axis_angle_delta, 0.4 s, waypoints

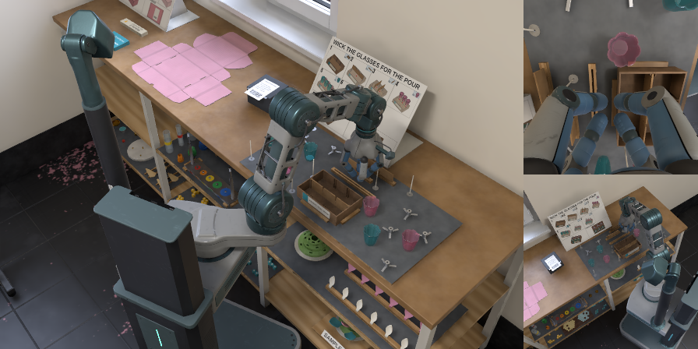R 463 -300 127, -1 1 -100, -40 92 1, 19, tips 0 -19 157, 19 0 157, 0 19 157, -19 0 158. Base. Camera -783 -666 1385, 62 35 -70, 46 -89 -4

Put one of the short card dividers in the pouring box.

position: 10.4 -4.7 -1.8; rotation: -0.03 0.50 0.87 0.6; gripper: 1.9; thumb: 0.0 0.1 0.0; index: 0.0 0.0 0.0; middle: 0.0 0.0 0.0; ring: 0.0 0.0 0.0
base: 0.0 0.0 -0.1
